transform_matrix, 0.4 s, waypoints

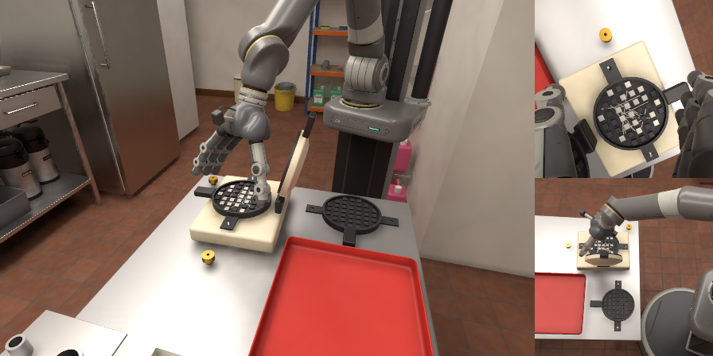R 666 -51 136, 36 -5 -93, -8 -100 2, 152, tips 0 -92 176, 30 91 178, 0 90 178, -30 91 178. Base. Camera 1097 368 497, -69 -51 -51, -60 80 0
matrix: 0.929 -0.082 0.360 0.666 -0.068 -0.996 -0.053 -0.051 0.363 0.024 -0.932 0.136; gripper: 0.152; thumb: 0.000 -0.092 0.176; index: 0.030 0.091 0.178; middle: 0.000 0.090 0.178; ring: -0.030 0.091 0.178
base: 0.000 0.000 0.000

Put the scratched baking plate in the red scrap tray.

matrix: 0.946 -0.225 0.234 0.640 -0.221 -0.974 -0.043 -0.060 0.237 -0.011 -0.971 0.145; thumb: 0.000 -0.093 0.176; index: 0.030 0.090 0.178; middle: 0.000 0.091 0.178; ring: -0.030 0.090 0.178
